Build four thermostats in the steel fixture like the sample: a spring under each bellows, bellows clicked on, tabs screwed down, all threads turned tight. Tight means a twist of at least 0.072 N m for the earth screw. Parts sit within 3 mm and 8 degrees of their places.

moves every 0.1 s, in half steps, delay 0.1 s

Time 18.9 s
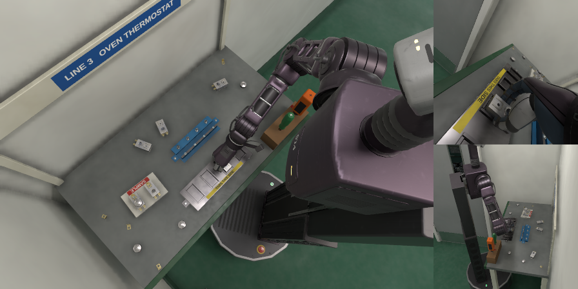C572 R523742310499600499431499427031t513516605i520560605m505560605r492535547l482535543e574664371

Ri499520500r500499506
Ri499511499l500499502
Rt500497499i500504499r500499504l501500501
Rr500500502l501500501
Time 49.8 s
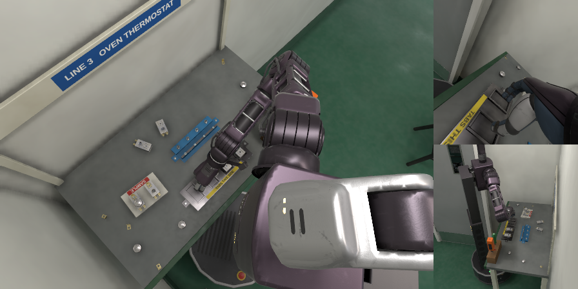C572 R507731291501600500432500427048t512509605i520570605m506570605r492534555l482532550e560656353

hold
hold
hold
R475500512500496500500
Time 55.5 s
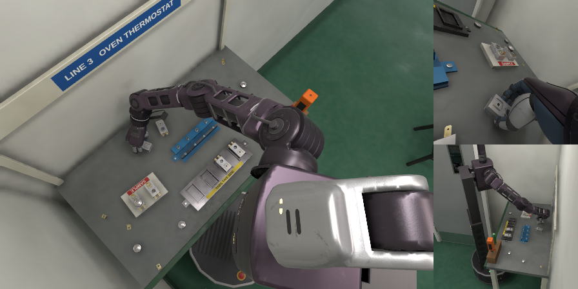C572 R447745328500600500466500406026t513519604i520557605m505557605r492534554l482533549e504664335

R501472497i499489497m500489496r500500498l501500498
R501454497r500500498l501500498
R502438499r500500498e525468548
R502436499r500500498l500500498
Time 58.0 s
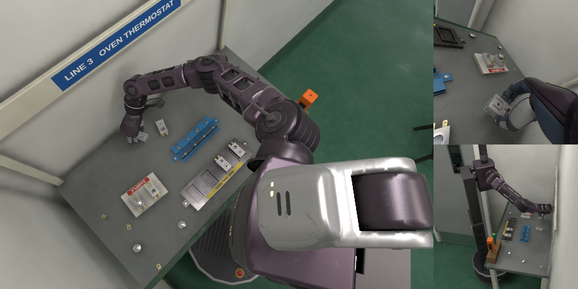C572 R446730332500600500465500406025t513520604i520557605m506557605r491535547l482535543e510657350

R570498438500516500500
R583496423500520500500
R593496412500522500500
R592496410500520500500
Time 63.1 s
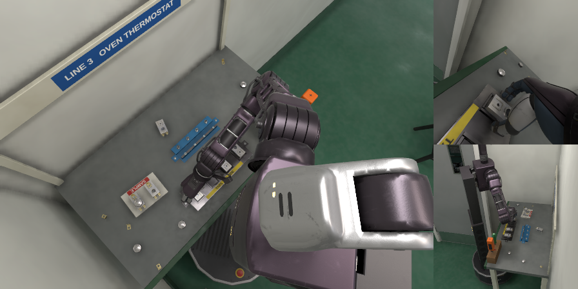C572 R496742283502600500431501428049t513508604i520570605m506570605r492534554l482533549e550670346

R494464507500502500500
R487460519500504500500
R478464537500506500500
R469470552500508500500
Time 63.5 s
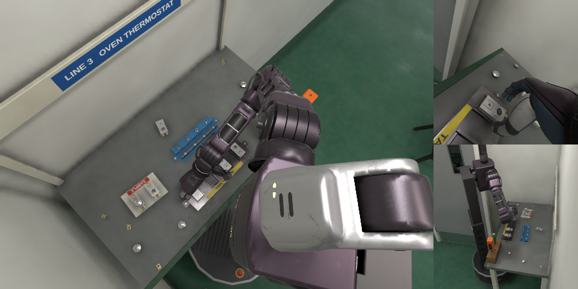C572 R495735286502600500429501429049t513508604i520570605m506570605r492534555l482533550e550667349

R463478566500512500500
R455484579501514502500
R452490589501514502500
R448494595500514500500
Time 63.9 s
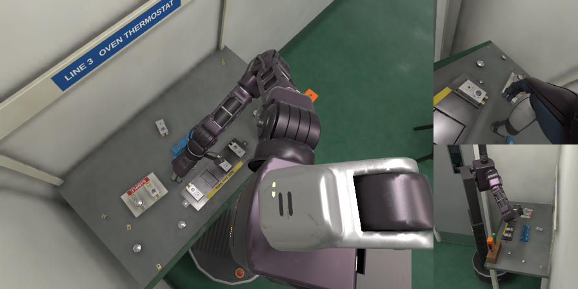C572 R487731301501600500424501435049t513508604i520570605m506570605r492534555l482533550e548659356

R444496602500516500500
R441498605501518502500
R442502607503518501500
R442504607502518499500
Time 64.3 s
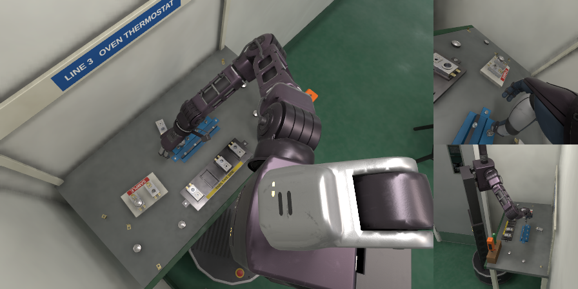C572 R476730322500600499417500444049t513508604i520570605m506570605r492534555l482533550e544650361

R444510602500516500500
R450516590501516502500
R461522567501512502500
R475524545501508502500
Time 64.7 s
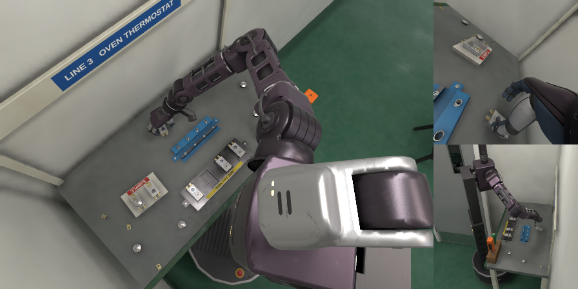C572 R466733342500600500411500454049t513508604i520570605m506570605r492534555l482533550e537647363

R485522525500504500500
R494518510
R497514504
hold
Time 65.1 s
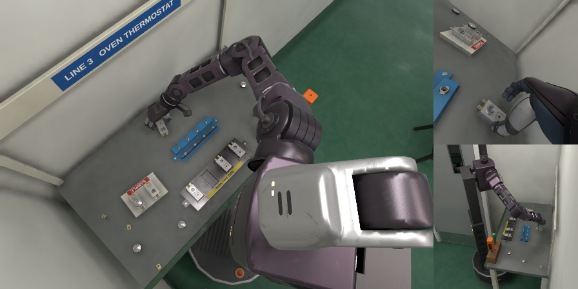C572 R463737347500600499410500457049t513508604i520570605m506570605r492534555l482533550e534651360

R499504498
hold
R501500497
hold
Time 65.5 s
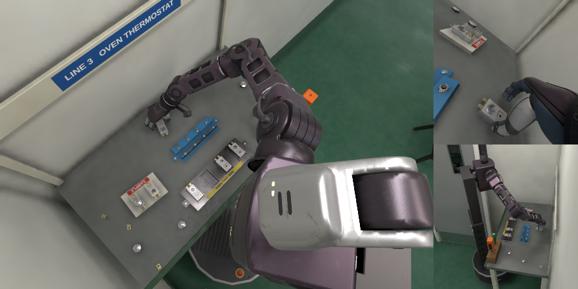C572 R463738347500600500410500457049t513509604i520570605m506570605r492534555l482533550e534653360

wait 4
R501498497
hold
hold
R501516497
R501532497503502501500
R502534495
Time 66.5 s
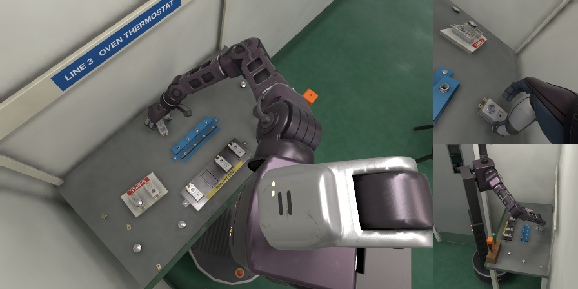C572 R463739348500600500410500457049t513509604i520570605m506570605r492534555l482533550e534653359

R500524496
R499514498500500500500
R499508498
hold
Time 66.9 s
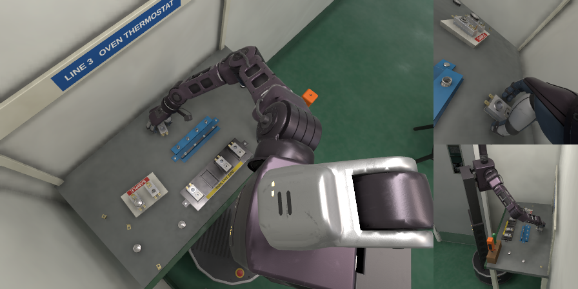C572 R463745347500600501410500457049t513508604i520570605m506570605r492534555l482533550e533657356

hold
hold
Rt500505500i500495500m500495500
hold
Rt500505500i500495500m500495500
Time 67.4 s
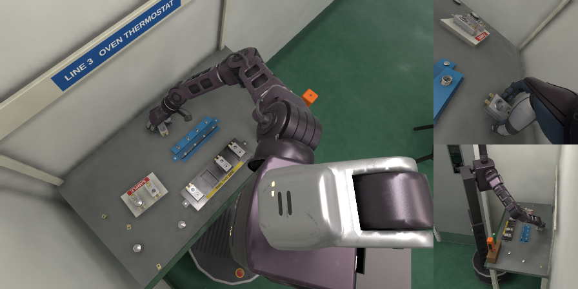C572 R463745347500600500410500457047t513509604i520569605m506569605r492534555l482533550e533658356

Rt500504500i500495500m500495500
Rt500504500i500495500m500495500
Rt500504500i500495500m500495500
Rt500504500i500495500m500495500
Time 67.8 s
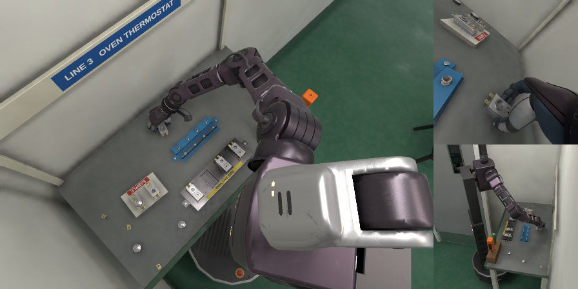C572 R463745347500600501410500457033t513516604i520561605m505561605r492534555l482533550e533658356

R501500497t500504500i500495500m500495500
Rt500504500i500495500m500495500
Ri499498499m500499499
Rt501512497i499495498m500495498r500500499l500501499
Rt502521494i498491497m499492496r500500497l501500498
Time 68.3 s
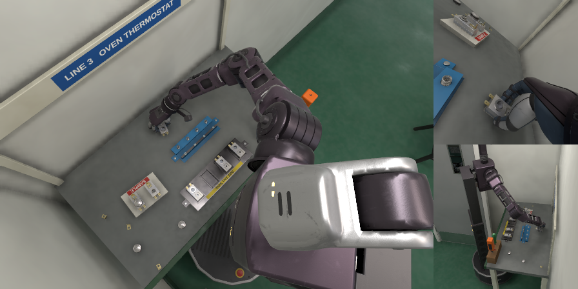C572 R463745347500600501410500457027t513518605i520557605m506558605r492534555l482533550e533658356

R502494499500506500500t502523493i499489497m499490496
R506482499500516500500i499488497m499489496l501500498
R512478501500526500500r500500498l501500498
R515484499500532500500r500500498e520478515
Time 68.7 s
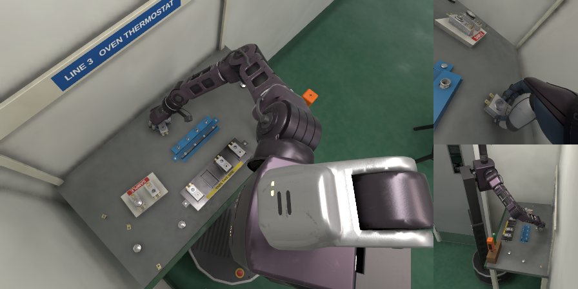C572 R464744348500600501407500464025t513520604i520557605m505557605r492534552l483533548e533656357

R514490498498536501500r500500498l500500498
R514492498500538500500
R518492500500548500500r500500498l500500498
R523494502500562500500
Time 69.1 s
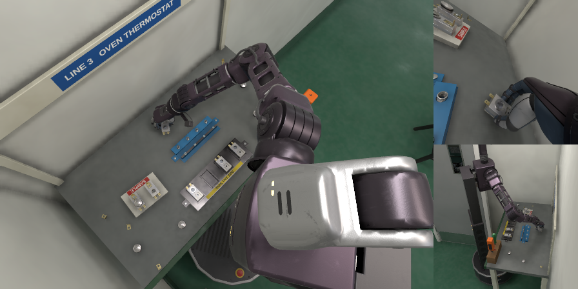C572 R467742348500600500401500488025t513520604i520557605m505557605r492534550l482533545e540656358

R527496505502570499500
R527496510503572501500r500501498l500501499
R526496508503572501500
R528498507502572499500
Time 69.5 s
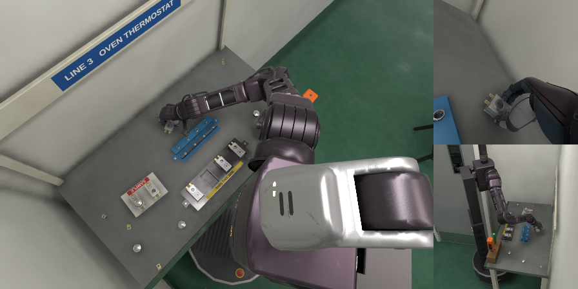C572 R472741349500600500406500535025t513520604i520557605m505557605r492534548l482533544e553667349

R527500505500572500500
R526504503500572500500
R523506502502568499500e499544436
R521508501502562499500e491536444
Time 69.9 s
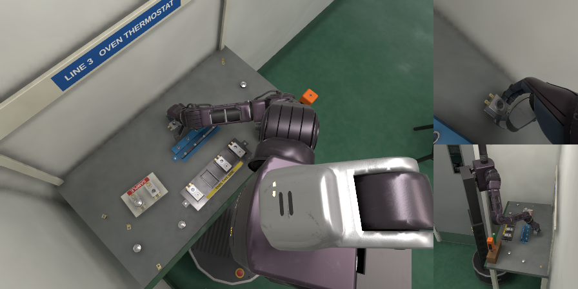C572 R478741351500600500435500576025t513520604i520557605m505557605r492534548l482534544e559677335

R513510500500548500500e488528457
R508512498500532500500e487520468
R505512497502518499500
R503512496502510499500
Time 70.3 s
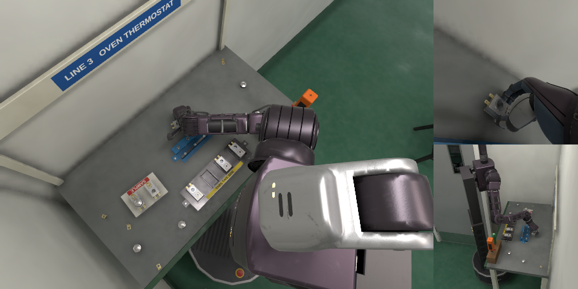C572 R481743352500600500461500592025t513520604i520557605m505557605r492534548l482534544e557683326

R500510496
R499508498
hold
hold
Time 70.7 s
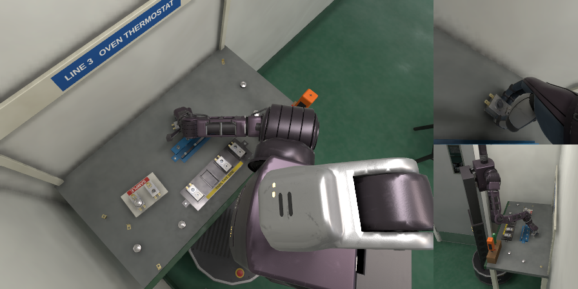C572 R482745351500600501463499593025t513520604i520557605m505557605r492534548l482534544e556684324

hold
Rt501514496i499493498m500494498r500501500
Rt500502500i500499500m500499500r500501500
Rt500498500i500502500m500502500r500499500
Rt500497500i500504500m500504500r500499500
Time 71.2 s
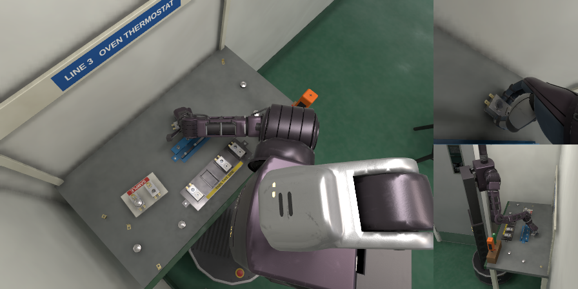C572 R481745351500600501463499593027t513518605i520557605m505557605r492535548l482534544e556684324

Rt500493500i500508500m500508500r500499501l500500501
Rt500490500i500511500m500511500r500500503l500499503
Rt500493500m500508500r500499503
Rr500500505l500499505
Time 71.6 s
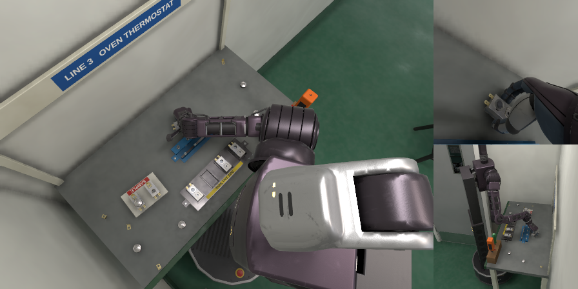C572 R481745351500600501463499593044t512510605i520567605m505567605r492534550l482533545e556684324

hold
hold
Rr500500502
hold
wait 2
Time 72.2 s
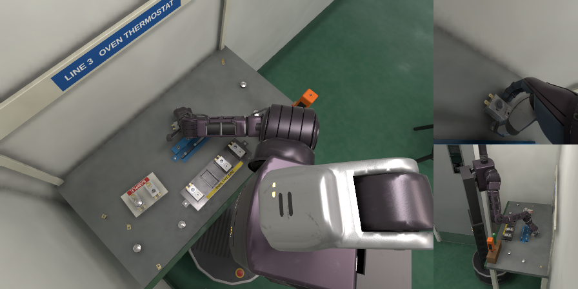C572 R482745351500600501463500593049t512508604i520570605m505569605r492534555l482533550e556684324

R499494498
R499478498500498500500
R499470498500488500500
R499474498500470500500
R499486498500452500500
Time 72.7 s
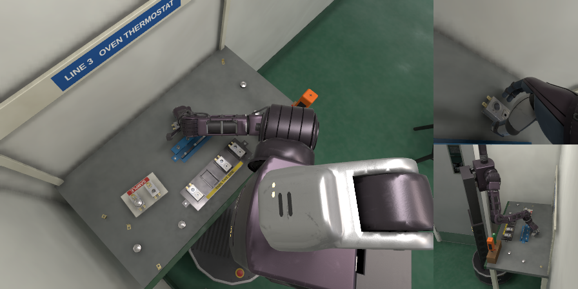C572 R481742351500600501460499592049t512508604i520570605m505569605r492534555l482533550e558683325

R499492498500436500500
R499494498500428500500e522438578
R500494500500428500500
R498496501498428501500
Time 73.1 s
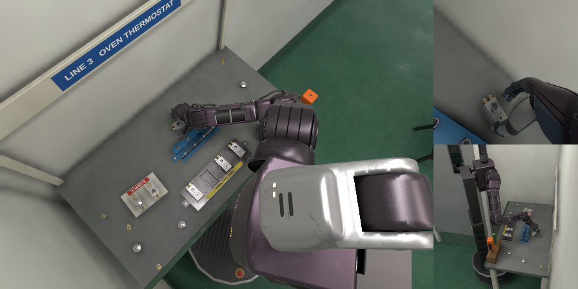C572 R481740351500600501427499568049t512508604i520570605m505569605r492534555l482533550e563674337

R499498498497426499500
R498496496499426498500
R496496497500428500500
R497496499498434501500
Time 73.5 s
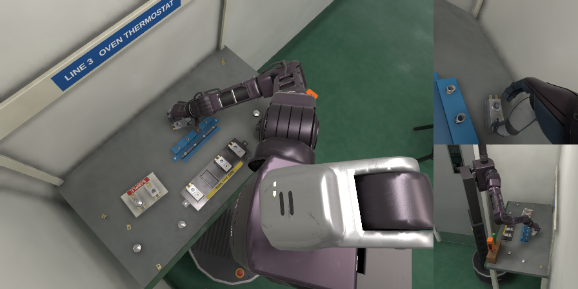C572 R481739351500600501403500524049t512508604i520570605m505569605r492534555l482533550e561660352

R501496502498454501500
R501496502500470500500
R499498498500478500500
R498498496500478500500
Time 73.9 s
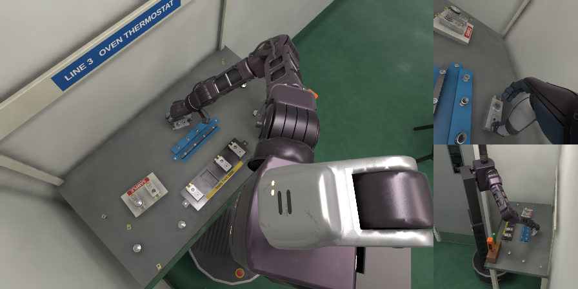C572 R481739351500600500401500489049t512508604i520570605m505569605r492534555l482533550e552649361

R500498496500478500500
R498498496500478500500
R500500496499480498500
R502498499499480498500
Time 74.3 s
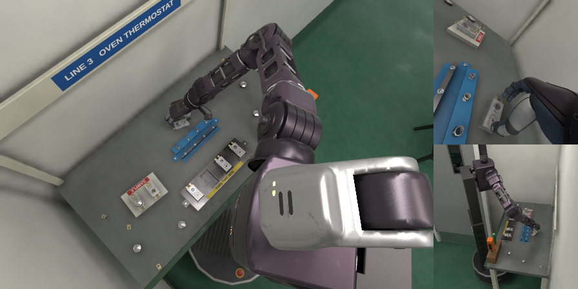C572 R481738351499600500404499473049t512508604i520570605m505569605r492534555l482533550e544643364

R503498501500478500500
R502496499502478499500
R503498496501478497500
R503498496499478498500
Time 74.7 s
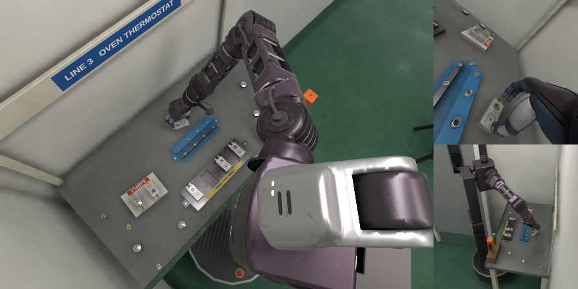C572 R481738351499600500408499460049t512508604i520570605m505569605r492534555l482533550e532636366

R503500496500476500500e465492497
R501500497500460500500e462494494
R501498497500440500500e453496489
R501496497501430497500e449500486
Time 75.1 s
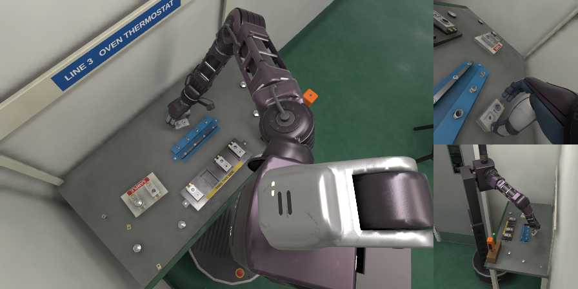C572 R481738351499600500418499443049t512508604i520570605m505569605r492534555l482533550e525634366

R501496497501426497500e457508485
R501496497502426499500e466514485
R502496499500426500500e473520484
R501496497500426500500e474522483
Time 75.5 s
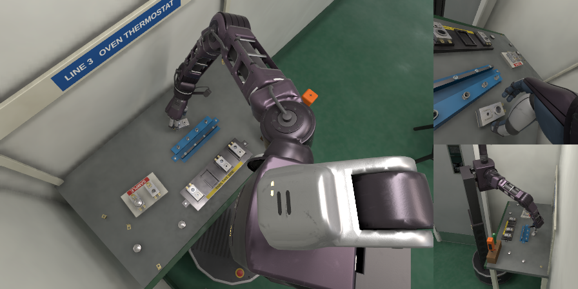C572 R481737351500600500456500410049t512508604i520570605m505569605r492534555l482533550e516634363

R501498497502428499500e476524482
R499496498502430499500e476524482
R502498499502436499500e481524483
R501500497500450500500
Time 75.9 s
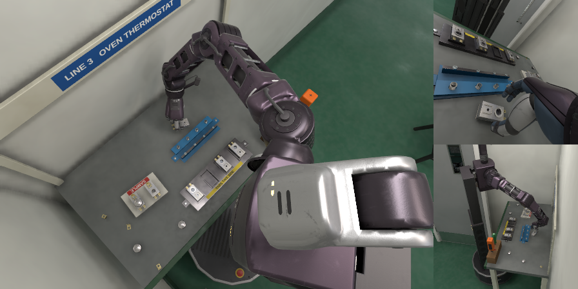C572 R481737351499600500506500400049t512508604i520570605m505569605r492534555l482533550e511639360

R501502497500464500500e490518487
R501504497500478500500
R502504499502486499500
R501504497500492500500
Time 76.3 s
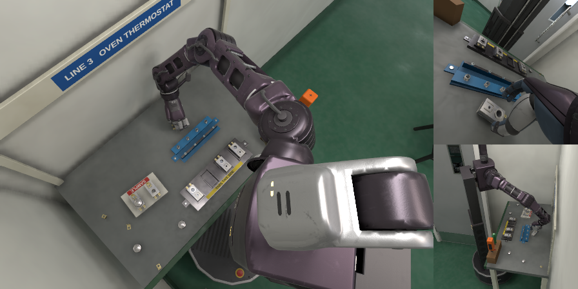C572 R481737351500600500533500406049t512508604i520570605m505569605r492534555l482533550e509642357

R499504498500496500500
hold
R501500497
hold
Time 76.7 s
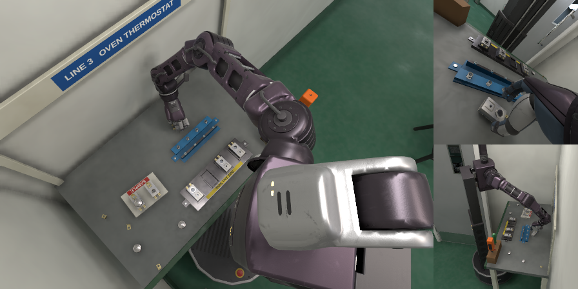C572 R481738351500600500537500407049t512508604i520570605m505569605r492534555l482533550e508643356

R501500497
hold
R501500497
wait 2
R505514496500498500500
R506530495500496500500
R506532495
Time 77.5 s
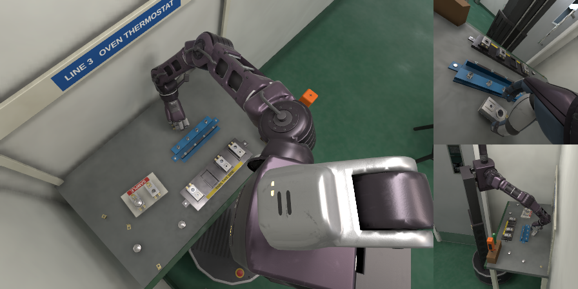C572 R481739351500600500537500407049t512508604i520570605m505569605r492534555l482533550e508644356

R503522496
R501514497
R501508497
R502504499
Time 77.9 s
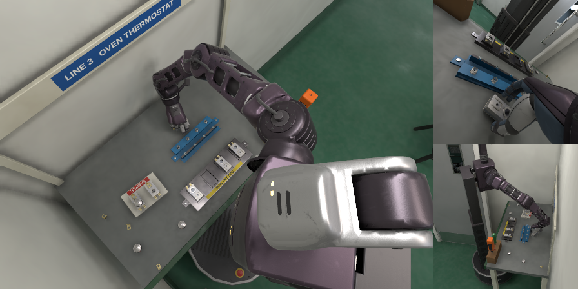C572 R482745351500600500538500408049t512508604i520570605m505569605r492534555l482533550e506650352

hold
hold
hold
Rt500505500i499495500m500495500
hold
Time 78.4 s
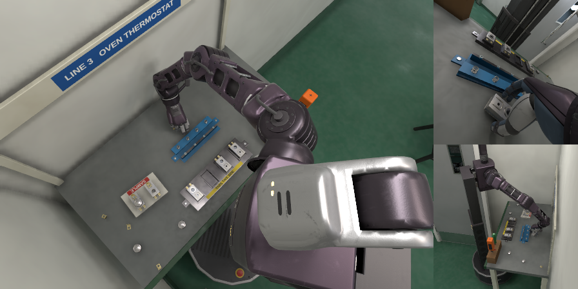C572 R482745351500600500538500408048t512508604i520570605m505569605r492534555l482533550e506650352

Rt500505500i500495500m500495500
Rt500504500i500495500m500495500
Rt500504500i500495500m500495500
Rt500504500i500495500m500495500
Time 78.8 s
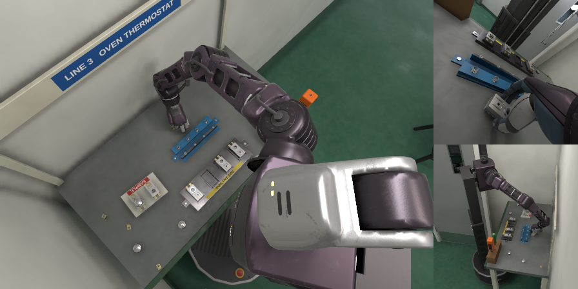C572 R482745351500600500538500408037t513514605i520564605m505563605r492534555l482533550e506650352

Rt500504500i500495500m500495500
Rt500504500i500495500m500495500
Rt500504500i500495500m500495500
Rt500502500i500499500m500499500
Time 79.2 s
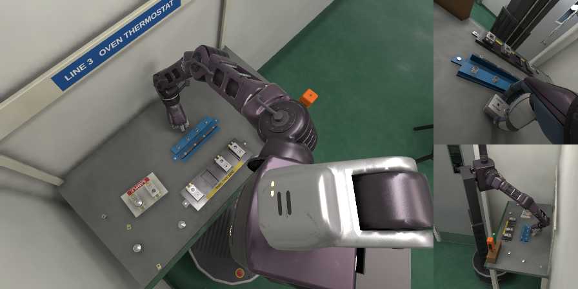C572 R482745351500600500538500408028t513517605i520558606m505557605r492534555l482533550e506650352

Rt501510498i499496499m500497499r500500499
Rt502519495i499493498m500493497r500500498l501501498
Rt502524493i499490497m500490496
Rr500500497
R502488495t501523493i499488496m499488495l500500498
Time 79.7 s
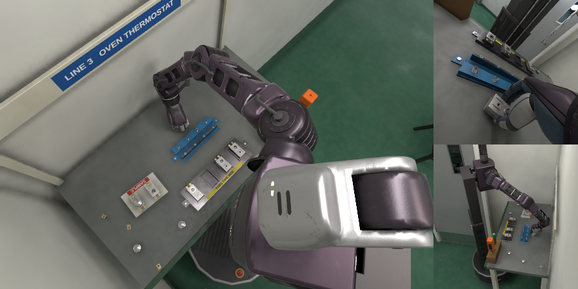C572 R482745351500600500538500408025t513519604i520557605m505557605r492534553l482533548e506650352

R506468488500504500500t502523493r500500498
R516452468502518499500r500500498l500500498
R533444438502538499500
R548448411500554500500i498489497m500489496r500500498l500501498
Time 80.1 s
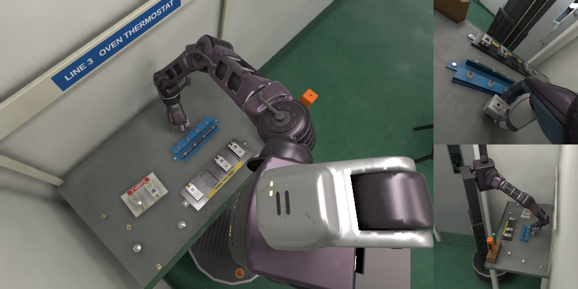C572 R482742350500600500536500407025t512519604i520556605m505556605r492534551l482533546e509644357

R556458394498564501500e592454545
R559472390498566501500
R558480389498568501500r499501499l500501498
R553484393498566501500
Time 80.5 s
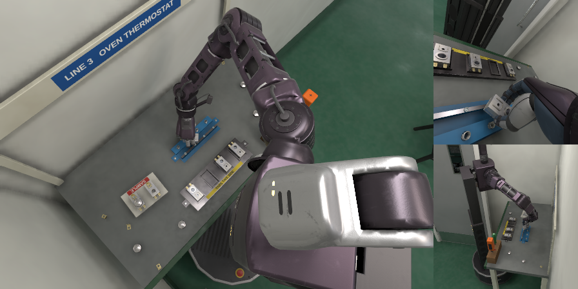C572 R493732329500600501493501400025t512519604i520556605m505556605r492534549l482534544e525633366

R546488396496562502500
R544492406498556501500r500501499e484512494
R542506416500552500500e514548491
R545520423502548499500e538574487
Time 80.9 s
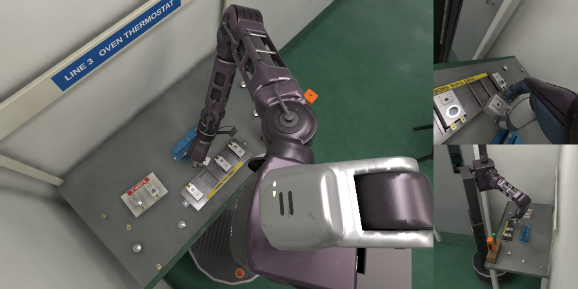C572 R502730311499600499456499410025t513519604i520556605m505556605r491534548l482535543e524632366

R533528443500536500500e539572484
R518530467500520500500e533554485
R506526484500510500500e522534490
R499518494e514518493
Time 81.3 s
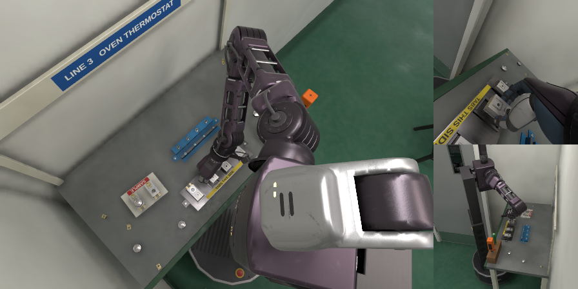C572 R510735297500600500431500427025t513519604i520556605m505556605r492535547l482535543e530645363

R499512498e506510495
R500508500
hold
hold
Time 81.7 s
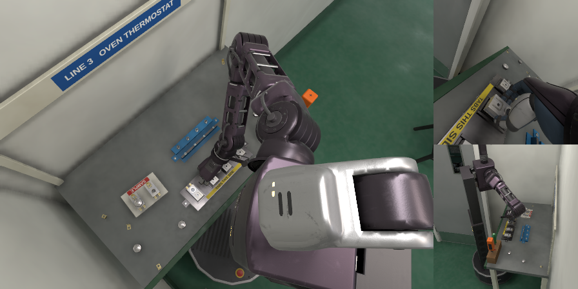C572 R510738297500600500430500429025t513519604i520556605m505556605r492535547l482535543e532648362

R499500498
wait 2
R496506497
R496512497500498500500
R496516497
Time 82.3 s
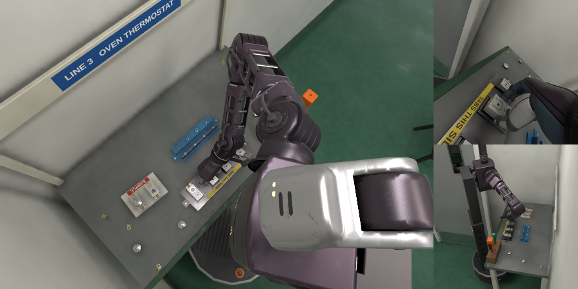C572 R510739297500600500430500429025t513519604i520556605m505556605r492535547l482535543e532648362

R499516498
R499514498
R499508498
hold
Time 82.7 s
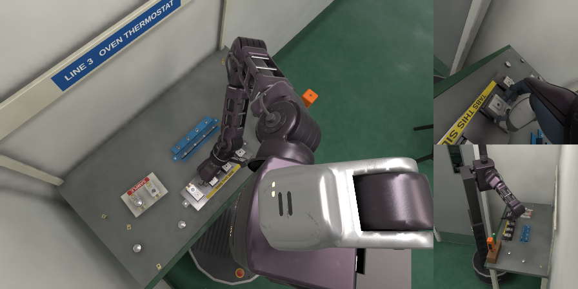C572 R509742296500600500431500428025t513519604i520556605m505556605r492535547l482535543e531651360

R499500498
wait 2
Rt502512497i499494498m500494498
Rt500501500i500499500m500499500
Rt500498500i500502500m500502500
Rt500496500i500504500m500505500
